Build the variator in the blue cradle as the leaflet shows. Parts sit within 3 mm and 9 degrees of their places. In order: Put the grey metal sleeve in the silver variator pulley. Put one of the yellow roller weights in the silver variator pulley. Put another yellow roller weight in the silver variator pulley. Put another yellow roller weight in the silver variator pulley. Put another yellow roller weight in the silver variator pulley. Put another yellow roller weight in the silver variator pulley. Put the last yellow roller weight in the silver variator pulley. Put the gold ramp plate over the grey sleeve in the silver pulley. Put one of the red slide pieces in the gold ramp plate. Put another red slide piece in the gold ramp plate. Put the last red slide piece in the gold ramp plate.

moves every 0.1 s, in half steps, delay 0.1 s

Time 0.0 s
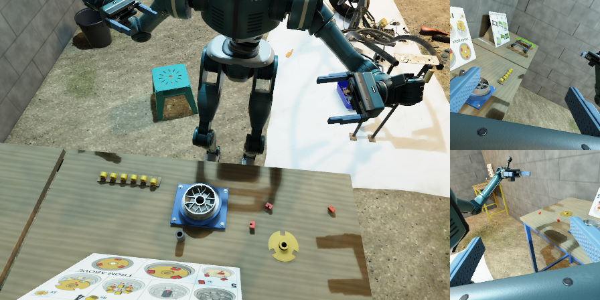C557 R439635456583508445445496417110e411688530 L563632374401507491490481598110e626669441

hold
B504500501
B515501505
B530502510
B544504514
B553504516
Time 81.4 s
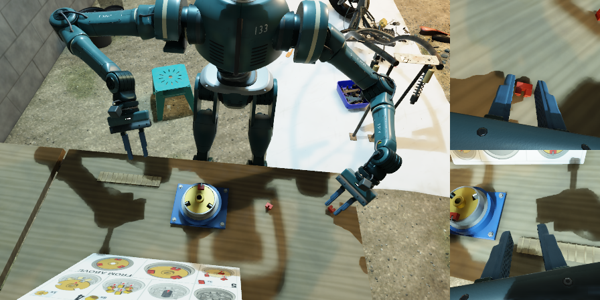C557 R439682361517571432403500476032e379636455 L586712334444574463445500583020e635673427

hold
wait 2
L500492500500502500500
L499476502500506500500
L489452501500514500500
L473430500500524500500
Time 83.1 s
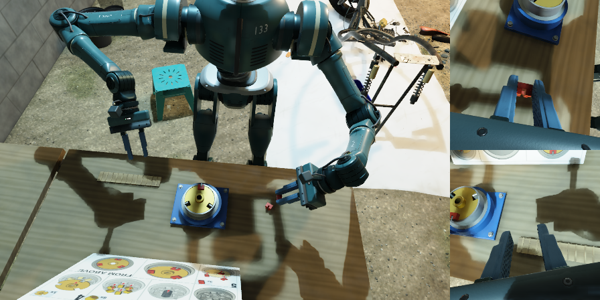C557 R439681361517571432403500476032e379636455 L534690333433574506508500600020e608673391

L392500499500532500500e409496447
L392500499500532500500e406486450
L394500497500530500500
L394500497499530502500
L402502497497530500500
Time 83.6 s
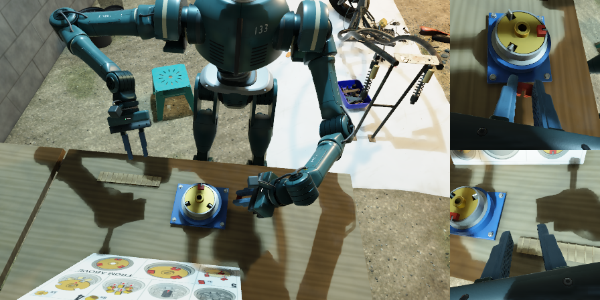C557 R439681361517571432403500476032e379636455 L505690333438574526538499592020e582669377

L420506497498530499500
L443510498500526500500
L466516499499520502500
L483516501499514502500
L494508500500506500500
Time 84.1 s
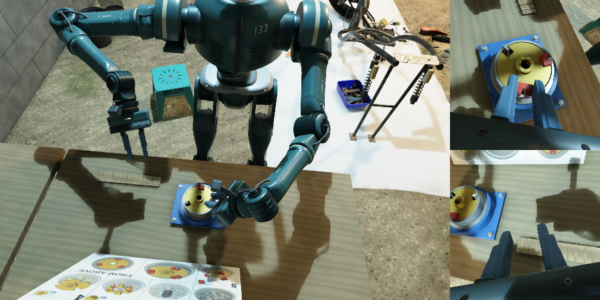C557 R439682361517571432403500476032e379636455 L491693333445574539558500582020e563660373

hold
hold
hold
L499504502
L495506503498500499500
L495508503
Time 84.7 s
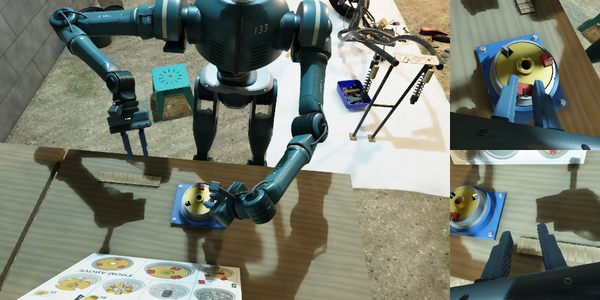C557 R439682361517571432403500476032e379636455 L490694333446574539558500581020e563660373

L496510502
L499510502
L500510500
L500510500
L500512500
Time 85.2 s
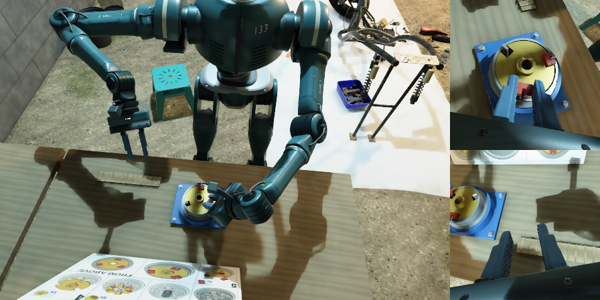C557 R439681361517571432403500476032e379636455 L489697334446575539558500581020e562661374

L500510500
L500510500
L500510500
L500510500501500498500
L500506500
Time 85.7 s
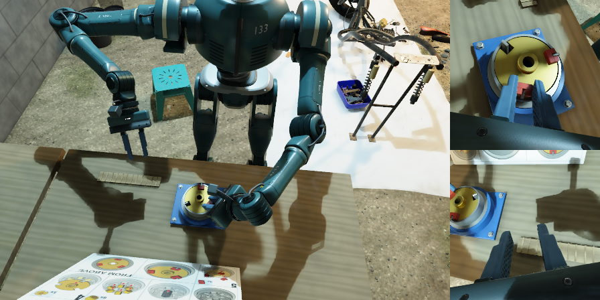C557 R439681361517571432403500476032e379636455 L489699334446575539558500581020e562662374

hold
hold
L500502500500500500514
L500502500500500500513
hold
hold
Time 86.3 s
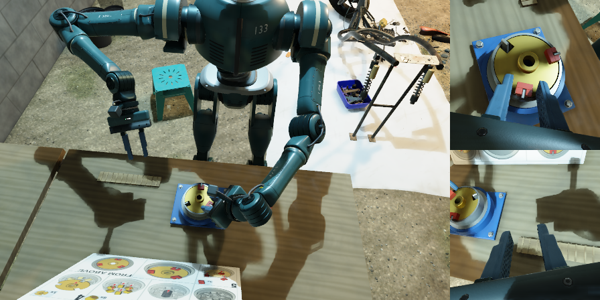C557 R439682361517571432403500476032e379636455 L489700334446575539558499581033e562662374

L502492501
L503478500500498500500
L508470499500488500500
L520476501500476500500
L534486503500468500500
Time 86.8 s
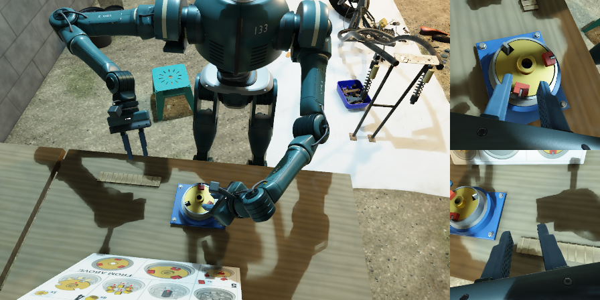C557 R439682361517571432403500476032e379636455 L492695334443575534550499586033e568664375

L544492504500464500500e574546525
L549496505502464501500
L551498505502464501500
L551500505500464500500
L550500507500466500500
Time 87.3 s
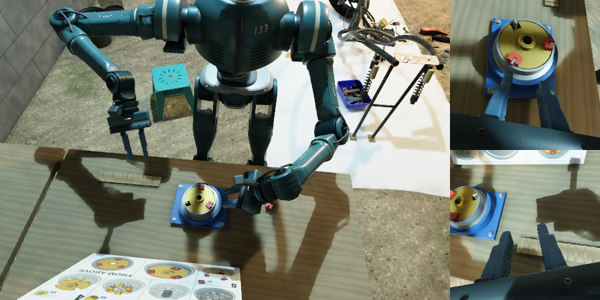C557 R439681361517571432403500476032e379636455 L505693335435575512518500598033e588675382

L551500505500466500500
L551500505499464502500
L551502505499464502500
L551502505500464500500
L551502505502466501500
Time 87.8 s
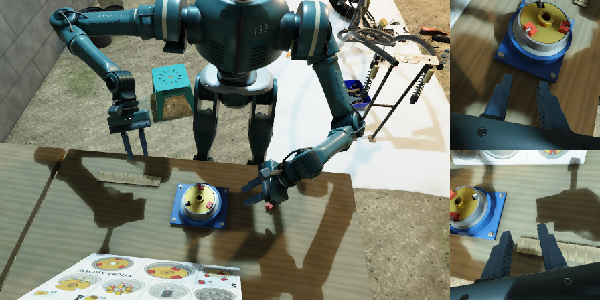C557 R439681361517571432403500476032e379636455 L519694336434574489484500599033e605679393

L551504505502466501500
L551508505500464500500e538512544
L550512504500464500500
L547518504500464500500
L540524503500464500500
